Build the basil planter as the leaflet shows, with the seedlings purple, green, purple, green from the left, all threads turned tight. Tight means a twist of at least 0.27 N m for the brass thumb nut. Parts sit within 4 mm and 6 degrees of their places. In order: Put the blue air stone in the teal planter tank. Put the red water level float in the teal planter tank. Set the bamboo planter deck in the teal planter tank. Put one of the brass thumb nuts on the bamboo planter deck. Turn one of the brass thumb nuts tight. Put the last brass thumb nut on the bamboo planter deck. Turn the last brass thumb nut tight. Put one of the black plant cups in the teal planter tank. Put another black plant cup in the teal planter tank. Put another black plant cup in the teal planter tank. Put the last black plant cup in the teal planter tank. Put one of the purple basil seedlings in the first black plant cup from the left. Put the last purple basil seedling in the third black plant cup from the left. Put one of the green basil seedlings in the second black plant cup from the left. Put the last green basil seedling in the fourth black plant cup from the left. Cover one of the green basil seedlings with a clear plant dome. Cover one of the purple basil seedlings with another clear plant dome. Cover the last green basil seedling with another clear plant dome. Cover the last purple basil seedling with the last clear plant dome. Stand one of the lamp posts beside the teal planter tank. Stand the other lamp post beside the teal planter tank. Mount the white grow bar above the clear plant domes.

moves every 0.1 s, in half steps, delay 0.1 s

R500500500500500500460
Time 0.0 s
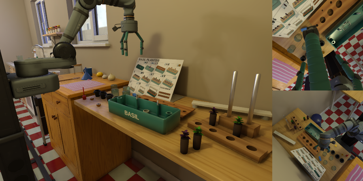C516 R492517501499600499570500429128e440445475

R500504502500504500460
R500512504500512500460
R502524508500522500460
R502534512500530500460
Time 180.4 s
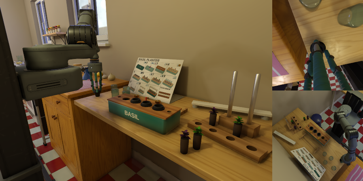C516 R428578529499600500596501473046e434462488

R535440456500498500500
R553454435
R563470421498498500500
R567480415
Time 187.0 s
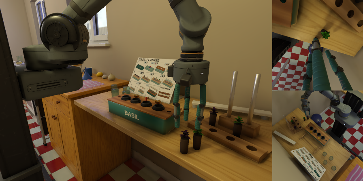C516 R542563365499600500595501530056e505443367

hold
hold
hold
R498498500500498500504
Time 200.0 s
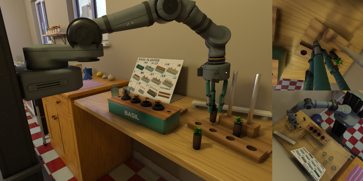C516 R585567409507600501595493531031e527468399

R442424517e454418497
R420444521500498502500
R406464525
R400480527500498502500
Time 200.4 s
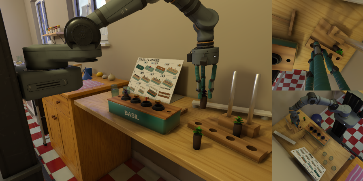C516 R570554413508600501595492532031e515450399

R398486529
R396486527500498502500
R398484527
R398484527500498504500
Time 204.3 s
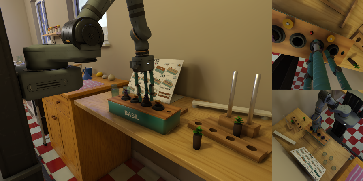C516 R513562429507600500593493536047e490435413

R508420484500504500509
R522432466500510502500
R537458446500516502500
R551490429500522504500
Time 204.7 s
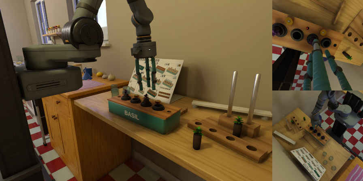C516 R517546422507600500595494529056e482427399

R559516421500524504500
R561528419500524502500
R559530421500524502500
R557530421500524502500
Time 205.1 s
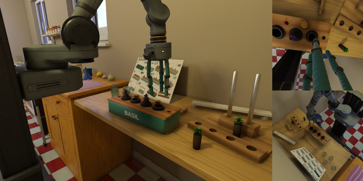C516 R527550408504600500599496514056e489429393

R557530419500524500500
R559530419500524500500
R559530421500524500500
R557530423500524500500
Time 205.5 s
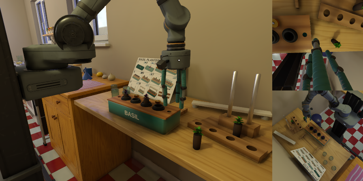C516 R540557390502600500600498496056e500436385

R555530425500522500500
R547526433498520500500
R541520445498516500500
R528514464500512500500
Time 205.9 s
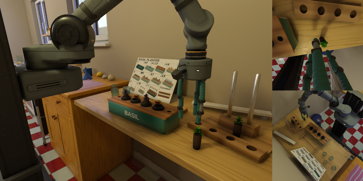C516 R552563374500600500598500479056e511446374

R518508478
R508504488498504498500
hold
R500500502500500500500
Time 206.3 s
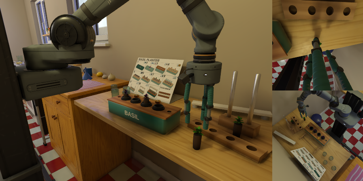C516 R554565370500600500597500475056e513448372

hold
hold
R500516500
R500534500
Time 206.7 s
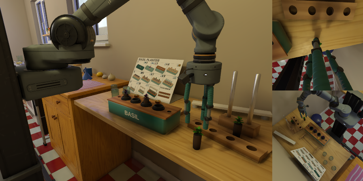C516 R554565371500600500597500475056e513448372

R500546500
R500550500
R500540500
R500526500
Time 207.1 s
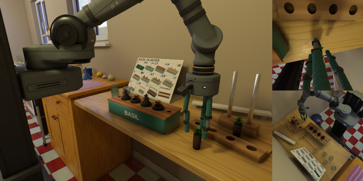C516 R554575371500600500597500475056e517454372

hold
hold
R500500500
R500500500500500500473
hold
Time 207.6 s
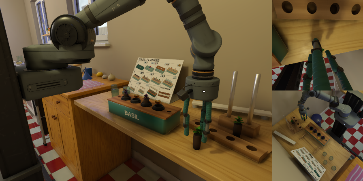C516 R554577371500600500597500475056e518456372

hold
hold
hold
hold
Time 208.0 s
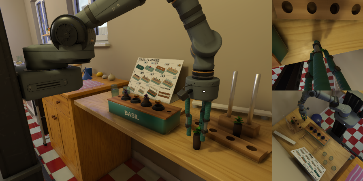C516 R554577371500600500597500475036e518456372

hold
hold
R500480500
R498456502
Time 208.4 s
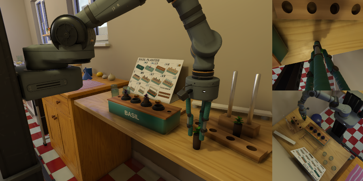C516 R554577371500600500597500475031e518456372

R490430510
R480414522
R467418544
R453434563500498502500e444446531
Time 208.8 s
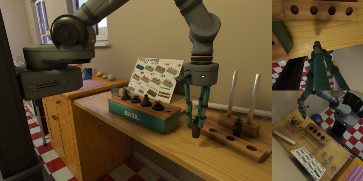C516 R551561374501600500597499475031e508442375

R443450575
R437462577
R435470581500498502500
R435470583
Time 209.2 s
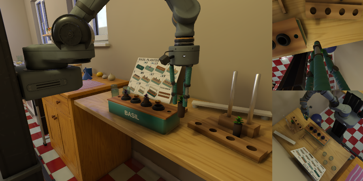C516 R541551387501600500597499476031e500435381

R437470581
R435470581
R435470583502498502500
R437470583
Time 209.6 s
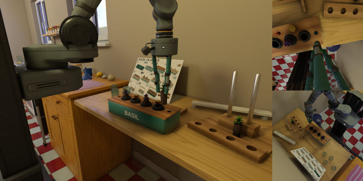C516 R526544407501600499597499477031e485427392

R435470581
R435470581500498502500
R435472581
R435482581
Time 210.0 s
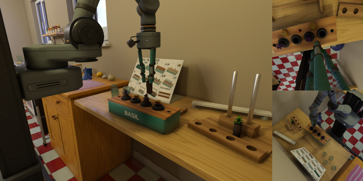C516 R512537425501600499598499478031e475423399

R441508575
R451536565
R469556544502498502500
R484562522
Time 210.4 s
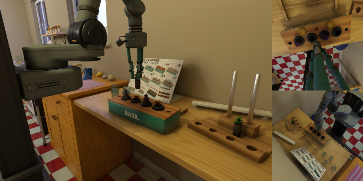C516 R501539439501600499598499478031e474423407

R494550506
R498534500
hold
R500504500
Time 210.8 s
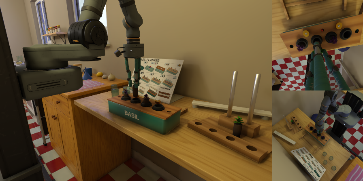C516 R499550441500600500598500479031e479427416

hold
hold
R502520500e512514508
R502542502
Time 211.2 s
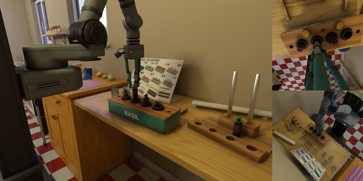C516 R499551442500600500598500479031e479427416

R502554502498500498500
R500554502
R498544500500500500500
R500528498
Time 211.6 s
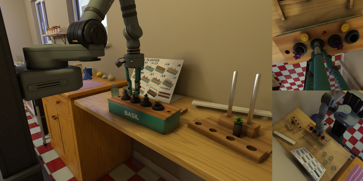C516 R499563442501600499598499479031e485434425

R500512498
R500504500
hold
hold
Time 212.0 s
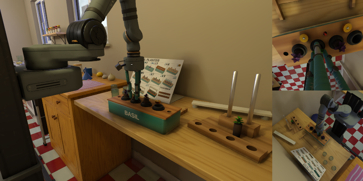C516 R499564442501600499598499479031e486435426

R500500500
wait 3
R500500500500500500516
hold
hold
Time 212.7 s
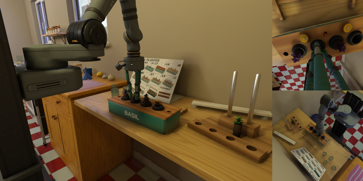C516 R499564442501600499598499479031e486435426

hold
hold
hold
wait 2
R500480500
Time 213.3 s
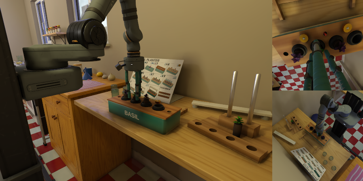C516 R499564442501600499598499479047e486435426

R502458500
R508436494500498500500
R522426486500494498510
R548444471500490498500
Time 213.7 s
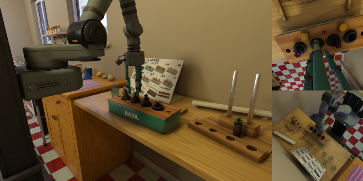C516 R500556441501600500598499480047e482430420

R574470459498486498500
R589494451498482498500
R593508447498480496500
R593510445498480494500
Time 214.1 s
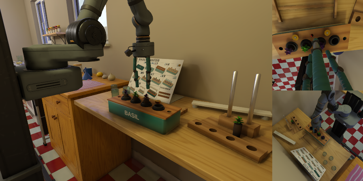C516 R514548434502600500599498490057e484428409

R593510447498480494500
R593510447500480494500
R595510447498480494500
R593510445498480494500
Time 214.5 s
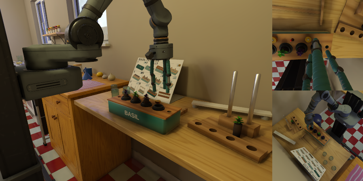C516 R533551422505600500600495505057e495433403

R591510447498480494500
R593510447498480494500
R595510449498480494500
R595510447498482494500
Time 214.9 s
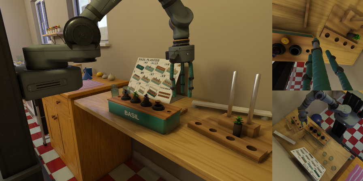C516 R553553410507600499598493520057e506440397

R593510447498482494500
R593510449498480494500
R593510449496480494500
R593510449496480494500
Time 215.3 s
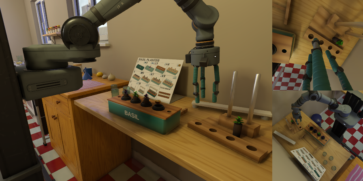C516 R573555399510600500594491534057e517450391

R589510451498480494500
R578516459498484494500
R562522467498488494500
R538526486
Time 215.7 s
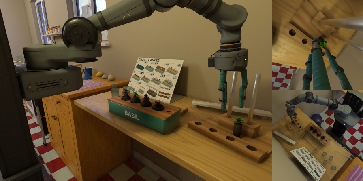C516 R591558387512599499588490547057e527465386

R520524496
R508514502498498498500
hold
R500500500500500498500
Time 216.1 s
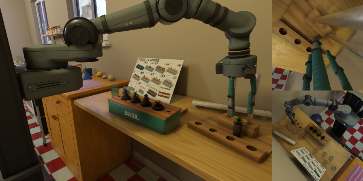C516 R597563385513599499586489550057e530474386

hold
hold
R504514500500506500500
R508530498500510500500
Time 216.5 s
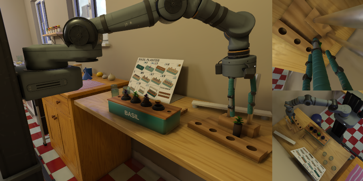C516 R597563385514599499586488549057e530474386

R510546496500510500500
R510550496500506500500
R506542498500504500500
R504526500
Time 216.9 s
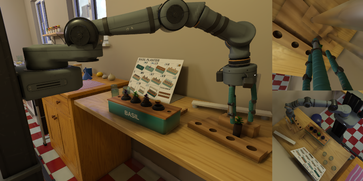C516 R598571385513599498589489544057e532481386

R502512500
hold
hold
R500500500500500500473
